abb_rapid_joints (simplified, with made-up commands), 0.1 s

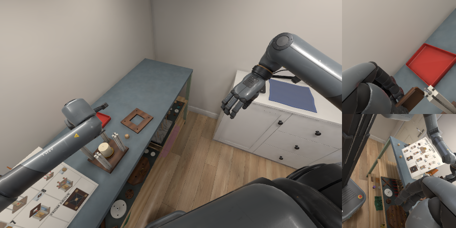R joints -17 81 27 113 124 -98 -78, 370 -401 323, -1 0 -100, -17 99 0, 64, tips 17 6 124, 27 87 125, 6 87 125, -16 87 121. L joints 39 48 -54 108 21 -98 92, 585 211 200, -4 8 -100, -80 -60 -2, 3, tips 17 -38 123, 24 -58 125, 6 -56 124, -13 -54 121. Torso joints 820. Base. Camera 123 -27 722, 61 -23 -76, -35 -94 0
T_ROB_R: MoveAbsJ [-16.7,80.6,26.9,113.3,124.0,-97.8,-77.9], v10, fine, tool0;
T_ROB_R: g_MoveTo 63.8;
T_ROB_R: Set_thumb [16.6,6.4,123.6];
T_ROB_R: Set_index [27.2,86.5,124.9];
T_ROB_R: Set_middle [5.6,86.7,124.8];
T_ROB_R: Set_ring [-16.1,86.7,121.3];
T_ROB_L: MoveAbsJ [38.8,47.9,-53.9,108.0,21.3,-97.6,91.8], v10, fine, tool0;
T_ROB_L: g_MoveTo 2.8;
T_ROB_L: Set_thumb [17.2,-37.9,122.7];
T_ROB_L: Set_index [24.5,-58.0,124.5];
T_ROB_L: Set_middle [5.6,-56.4,124.2];
T_ROB_L: Set_ring [-13.2,-54.2,121.1];
Set_torso [820.3];
Set_base [0.0,0.0,0.0];

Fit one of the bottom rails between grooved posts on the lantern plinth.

T_ROB_R: MoveAbsJ [-16.7,80.6,27.0,113.2,124.0,-97.9,-77.9], v10, fine, tool0;
T_ROB_R: g_MoveTo 64.1;
T_ROB_R: Set_thumb [16.8,5.8,123.6];
T_ROB_R: Set_index [27.4,86.2,124.9];
T_ROB_R: Set_middle [5.6,86.4,124.8];
T_ROB_R: Set_ring [-15.9,86.4,121.3];
T_ROB_L: MoveAbsJ [38.0,47.9,-55.0,107.7,19.8,-96.1,92.3], v80, fine, tool0;
T_ROB_L: g_MoveTo 0.0;
T_ROB_L: Set_thumb [20.4,-66.5,108.9];
T_ROB_L: Set_index [23.5,-40.9,116.9];
T_ROB_L: Set_middle [5.6,-47.6,120.1];
T_ROB_L: Set_ring [-13.2,-50.0,119.2];
